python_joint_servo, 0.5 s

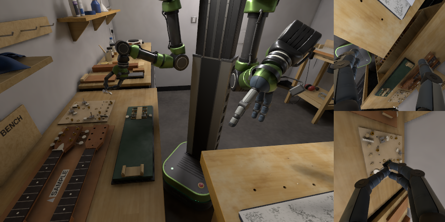R joints 33 -18 133 5 -108 11, 385 -417 154, 58 -44 -69, 46 -52 72, 0, tips 0 -6 145, 12 9 147, -12 4 145. L joints 32 -3 141 40 -92 149, 441 323 273, 27 -9 -96, 91 -31 29, 126, tips 0 75 145, 12 -74 147, -12 -74 147. Torso joints 756. Base. Camera 880 360 557, -67 -49 -56, -58 81 -2
right.servo_j([0.583, -0.313, 2.318, 0.090, -1.879, 0.198])
right.gripper.move(0.000)
right.move_thumb(0.000, -0.006, 0.145)
right.move_index(0.012, 0.009, 0.147)
right.move_middle(-0.012, 0.004, 0.145)
left.servo_j([0.554, -0.059, 2.455, 0.703, -1.611, 2.593])
left.gripper.move(0.126)
left.move_thumb(0.000, 0.075, 0.145)
left.move_index(0.012, -0.074, 0.147)
left.move_middle(-0.012, -0.074, 0.147)
torso.move(0.756)
base.move(0.000, 0.000, 0.000)

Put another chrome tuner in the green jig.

right.servo_j([0.240, -0.401, 2.374, -0.403, -1.878, -0.342])
right.move_thumb(0.000, -0.001, 0.143)
right.move_index(0.012, 0.003, 0.145)
right.move_middle(-0.012, 0.003, 0.145)
